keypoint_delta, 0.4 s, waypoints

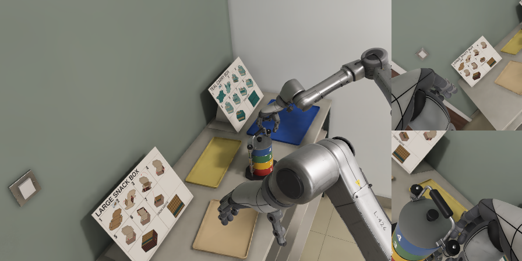R 190 996 1377, 0 100 0, -95 0 30, 31, tips 15 27 134, 25 74 135, 7 74 135, -11 44 72. L 35 602 504, 0 100 1, 78 0 -63, 104, tips 9 10 133, 25 -112 135, 6 -113 135, -11 -113 131. Base. Camera 1995, -9 56 82, 99 15 0

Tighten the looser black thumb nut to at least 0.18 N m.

R500499501474500506526500493t501508500i500489500m500493500r500500500 L501500499 B500500500
